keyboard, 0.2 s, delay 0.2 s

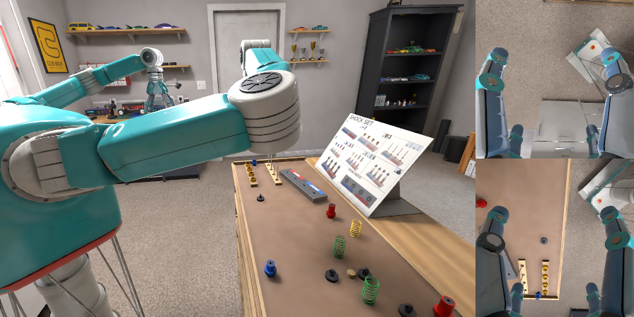R 45 180 588, 0 100 0, -80 0 60, 126, tips 0 -73 123, 72 0 123, 0 72 123, -72 0 123. L -336 153 944, 0 100 0, 80 0 -60, 126, tips 0 73 123, 73 0 123, 0 -73 123, -73 0 123. Base. Camera 1327, -1 37 93, 100 4 0

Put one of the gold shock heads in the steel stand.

L> d1 B 0 0 -0.2
